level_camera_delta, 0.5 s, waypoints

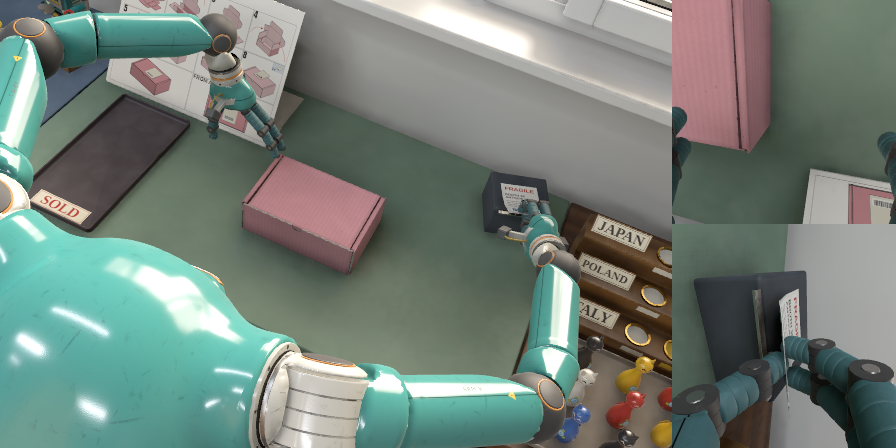R 493 997 881, 8 43 90, 5 -90 43, 0, tips 0 -6 145, 12 6 147, -12 7 146. L -68 967 992, 23 97 -7, -87 24 43, 126, tips 0 75 145, 12 -74 147, -12 -74 146. Base. Camera 1861, 9 77 63, 99 -11 0

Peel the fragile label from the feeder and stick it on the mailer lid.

R462456475498500500500t500513493i500486493m500489495 L500500500500500500500t500501500i500500500m500500500 B500500500
